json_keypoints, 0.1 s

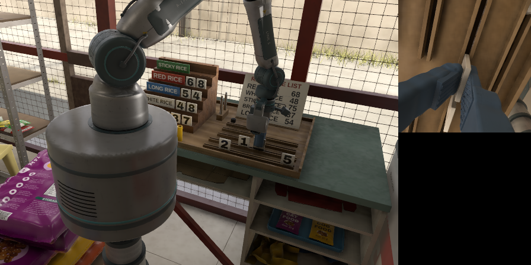R 398 -320 49, 0 0 -100, -100 -1 0, 5. Base. Camera -620 -513 594, 82 35 -45, 41 -91 5
{"arm": {"points": [398.6, -321.0, 169.5, 410.9, -320.3, 49.5, 386.1, -320.6, 49.5]}, "base": [0.0, 0.0, 0.000]}

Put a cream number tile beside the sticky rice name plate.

{"arm": {"points": [400.6, -318.4, 198.5, 410.5, -317.7, 78.5, 390.5, -317.9, 78.6]}, "base": [0.1, 0.1, 0.000]}
